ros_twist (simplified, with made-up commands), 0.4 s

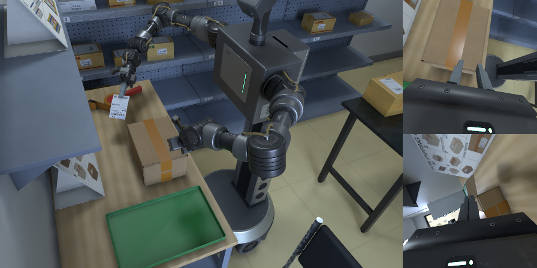R 545 -293 200, 51 74 -43, -25 -35 -90, 0. L 436 119 216, -4 -64 -77, -100 6 0, 30. Base. Camera 807 938 1123, -36 -63 -68, -89 45 6

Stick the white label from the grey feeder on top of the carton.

right_twist: {linear: {x: -0.126, y: 0.245, z: 0.022}, angular: {x: 0.00, y: -0.01, z: 0.53}}
right_gripper: {position: 0.000}
left_twist: {linear: {x: 0.000, y: 0.000, z: 0.000}, angular: {x: 0.00, y: 0.00, z: 0.00}}
left_gripper: {position: 0.030}
cmd_vel: {linear: {x: 0.000, y: 0.000}, angular: {z: 0.000}}
